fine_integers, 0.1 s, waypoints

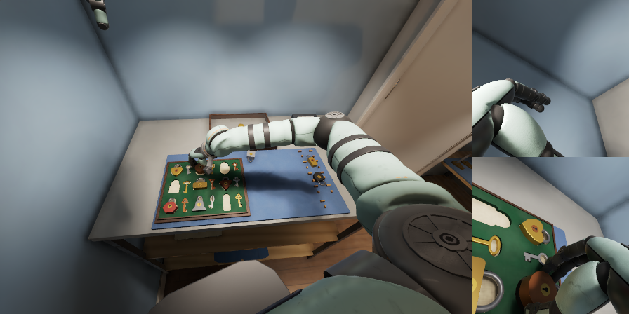R 523 -70 45, 2 -1 -100, 78 62 1, 34, tips 13 15 105, 20 61 105, 5 61 105. L 479 27 515, 13 15 -98, -98 -10 -15, 81, tips 13 10 103, 18 -89 104, 3 -90 105. Base. Head -22 45. Camera 110 -32 565, 60 -27 -75, -38 -93 3
52340,-6982,4482,13603,28095,-51,3368,1281,1488,10465,2048,6088,10529,490,6144,10514,47945,2726,51525,-21991,19582,-6,8060,1271,1031,10332,1784,-8904,10426,341,-8954,10524,0,0,0,-3877,7802

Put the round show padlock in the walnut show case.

52340,-6982,3882,13517,28015,-39,1891,1382,2829,10240,1978,5394,10425,469,5588,10371,47910,2707,51524,-22003,19589,-20,8060,1270,1031,10332,1784,-8904,10426,341,-8954,10524,4,3,2,-3821,7809
